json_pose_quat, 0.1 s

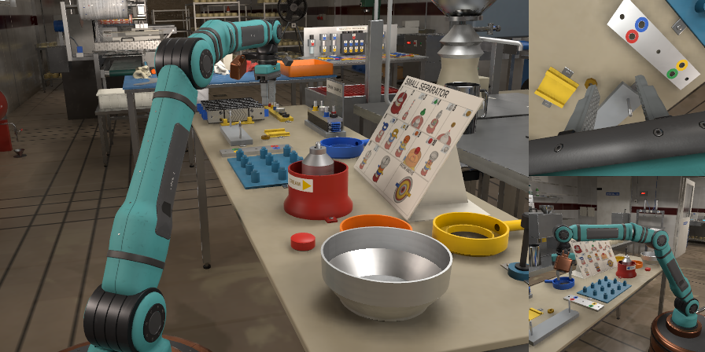R 784 491 153, 0 -1 -100, -86 -52 1, 48. Camera -234 -986 445, 53 79 -30, 83 -56 -3
{"arm": {"position": [0.784, 0.491, 0.153], "rotation": [0.003, 0.871, -0.492, 0.000], "gripper": 0.048}}

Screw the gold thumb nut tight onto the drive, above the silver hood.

{"arm": {"position": [0.810, 0.549, 0.137], "rotation": [0.001, 0.862, -0.507, 0.000]}}
